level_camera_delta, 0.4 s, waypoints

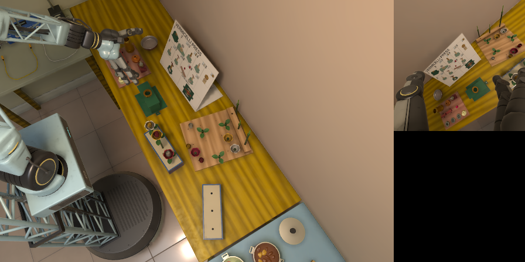R -293 898 744, 62 74 28, -11 43 -89, 152, tips 0 -93 176, 30 125 157, 0 90 178, -30 125 157. Base. Camera 1401, -4 92 39, 100 4 0

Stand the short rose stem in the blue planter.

R514530488524539523500t500500500i500500500r500500500 B500500500
